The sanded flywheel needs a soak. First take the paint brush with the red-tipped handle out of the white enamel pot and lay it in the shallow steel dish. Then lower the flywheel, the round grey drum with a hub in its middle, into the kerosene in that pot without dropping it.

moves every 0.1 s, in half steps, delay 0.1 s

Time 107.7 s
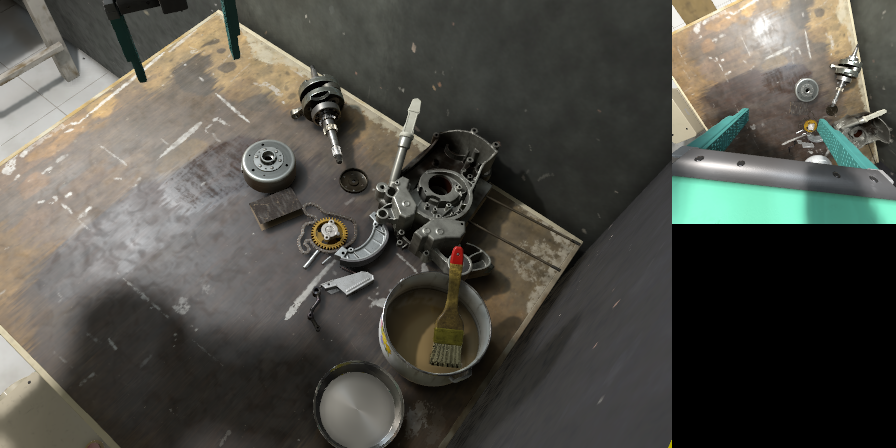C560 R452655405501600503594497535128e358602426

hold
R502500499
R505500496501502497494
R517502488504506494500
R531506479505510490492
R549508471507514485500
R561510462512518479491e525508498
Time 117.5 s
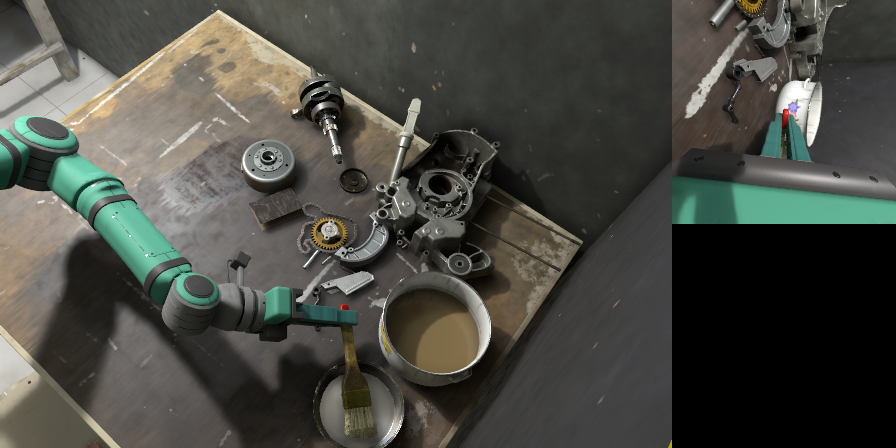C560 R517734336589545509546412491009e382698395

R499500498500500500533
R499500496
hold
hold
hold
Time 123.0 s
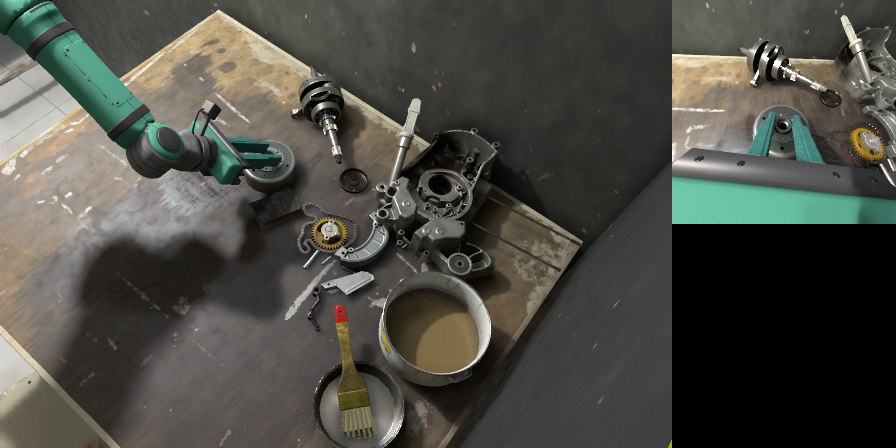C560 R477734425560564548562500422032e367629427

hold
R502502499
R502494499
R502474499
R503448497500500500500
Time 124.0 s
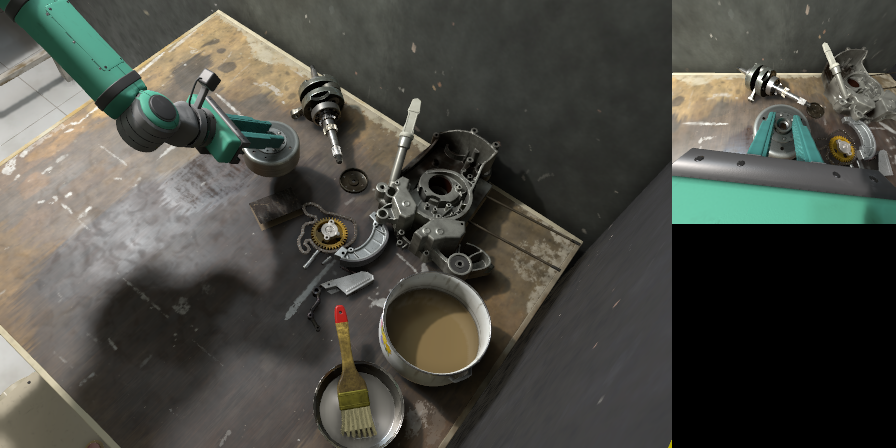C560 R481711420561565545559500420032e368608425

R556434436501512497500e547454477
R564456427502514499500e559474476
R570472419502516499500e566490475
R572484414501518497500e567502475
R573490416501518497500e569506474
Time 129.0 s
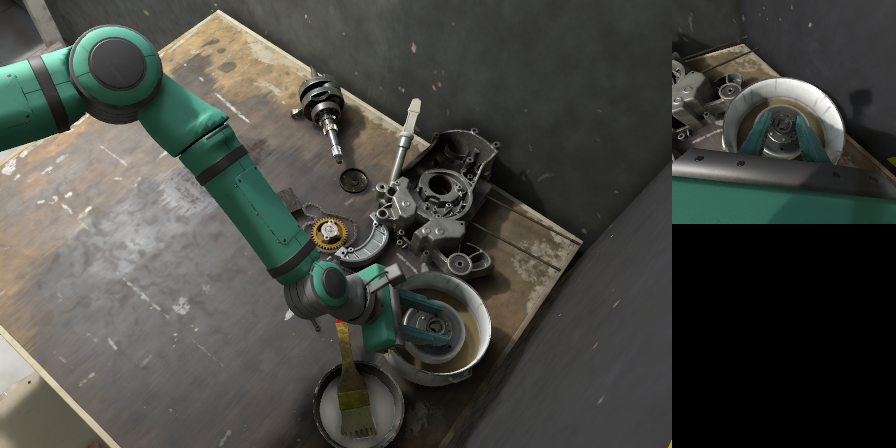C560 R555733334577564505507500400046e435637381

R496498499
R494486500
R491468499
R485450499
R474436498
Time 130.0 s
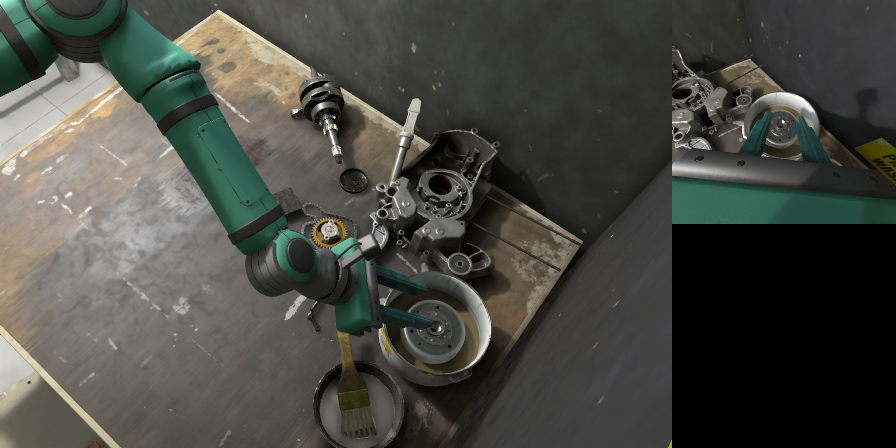C560 R542709333577564505507500400046e429618389

R454442497
R468460498
R482478498
R492488496
R498498501
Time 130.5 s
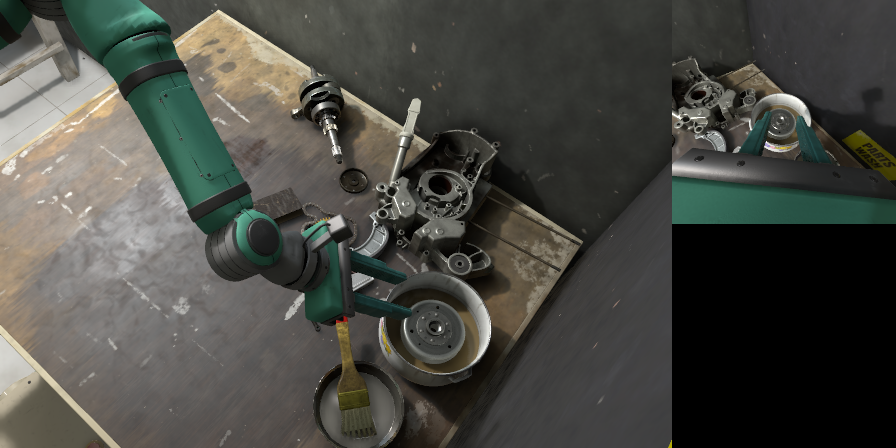C560 R533697332577564505506500400046e423605393

R499500504
hold
R501500502
hold
hold
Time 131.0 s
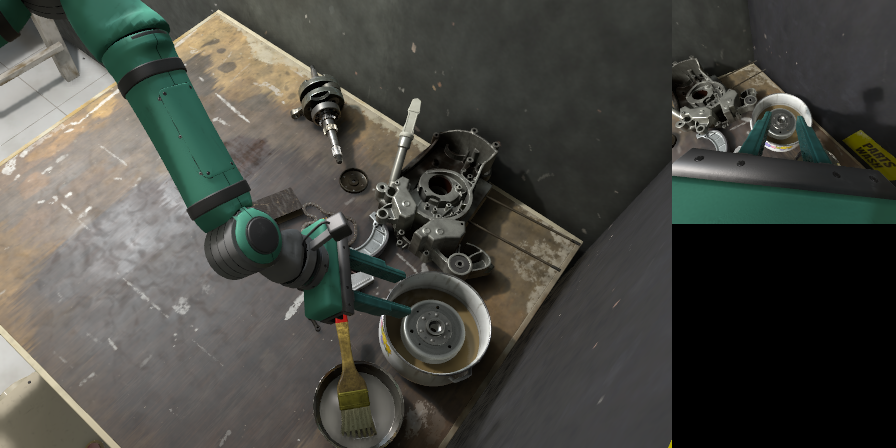C560 R533697333577564505507500400046e422605393

hold
R502500499
hold
hold
hold
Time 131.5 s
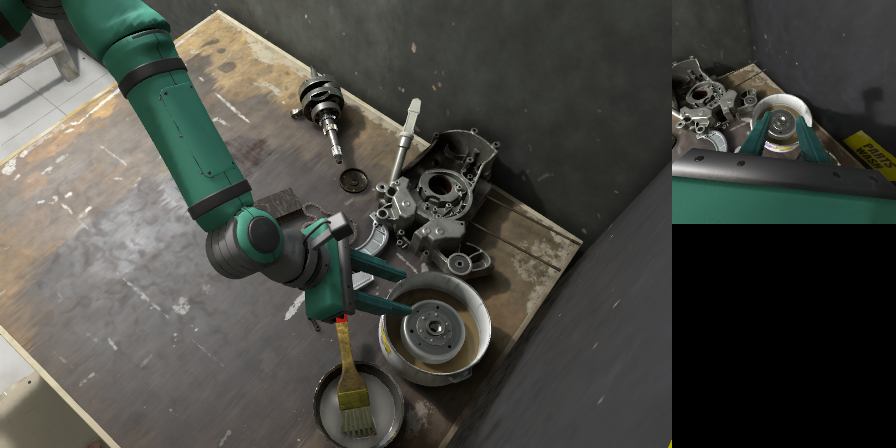C560 R533697333577564505507500400046e422605393

hold
hold
hold
hold
hold
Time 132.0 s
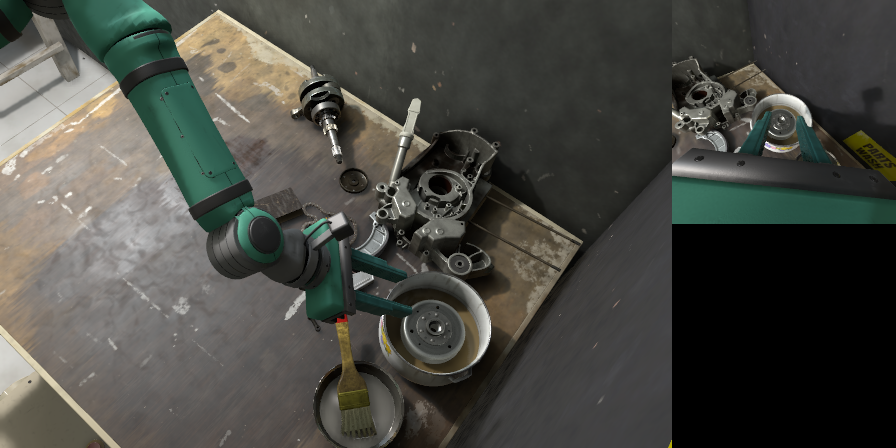C560 R533697333577564505507500400046e423605393

hold
hold
hold
hold
hold
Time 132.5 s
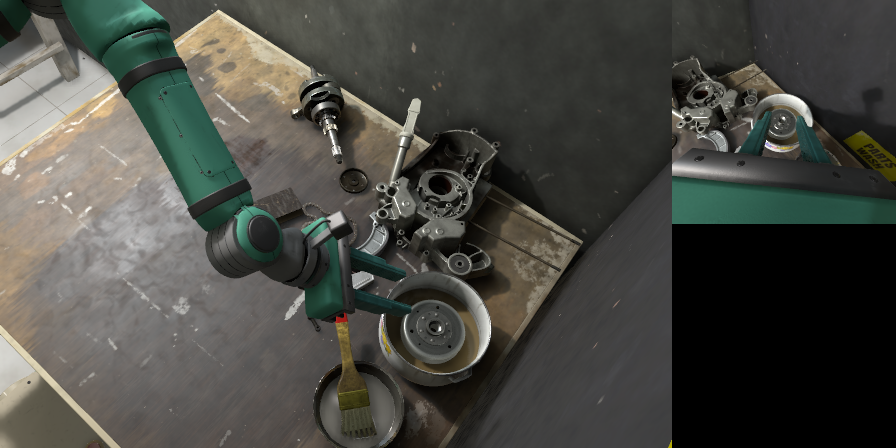C560 R533697334577564505507500400046e422605394

R500500494
hold
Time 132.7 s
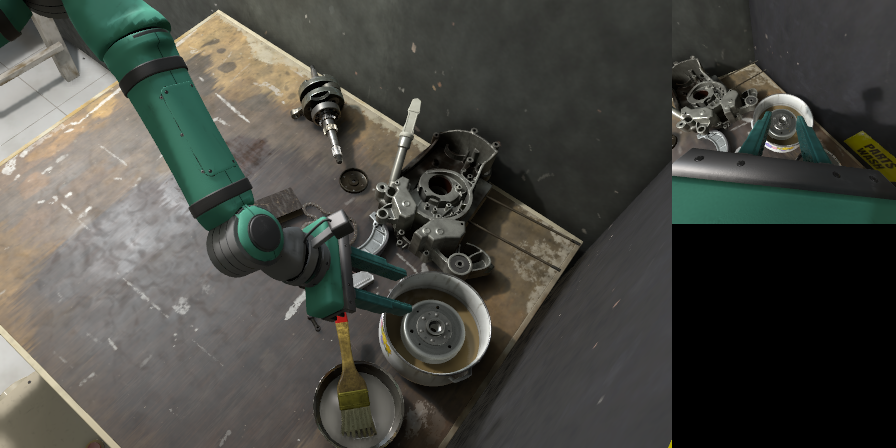C560 R533697333577564505507500400046e422605394

hold
R500500506
R501498508
R500500506
hold
R500500500
hold
R499498496
hold
R500500500
done
